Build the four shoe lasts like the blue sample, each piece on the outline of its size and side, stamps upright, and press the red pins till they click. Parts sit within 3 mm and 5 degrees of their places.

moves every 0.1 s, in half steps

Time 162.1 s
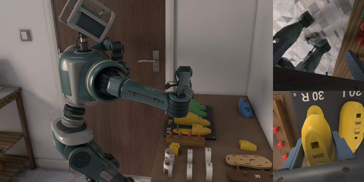C521 R552654558500600500512500599052e533607488 L468632623500600500596500471110e443586694

R496542491500526500500
R499552496
R500544500500502500500
R500526500
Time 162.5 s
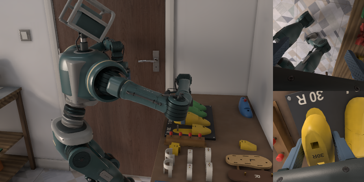C521 R551663557500600500520500598052e532610486 L468632623500600500596500471110e443586694

R500510500
hold
hold
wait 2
R496504499
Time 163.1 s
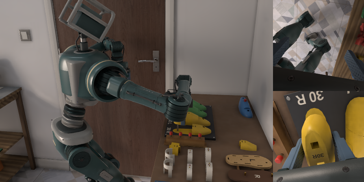C521 R551664557500600500520500598052e532610486 L468632623500600500596500471110e443586694

R493508497
R493510497e500496498
R496510499498500500500
R498514500
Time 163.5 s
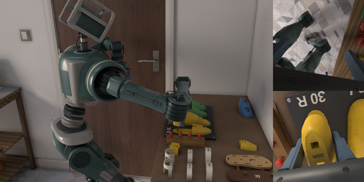C521 R550666557500600499520501598052e532610485 L468632623500600500596500471110e443586694

R498518500
R500524500
R500526500
R500530500
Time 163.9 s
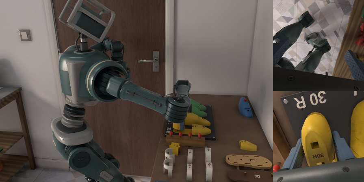C521 R550672557500600499520501598052e531612486 L468632623500600500596500471110e443586694

R498528500
R500522500
R500516500
hold
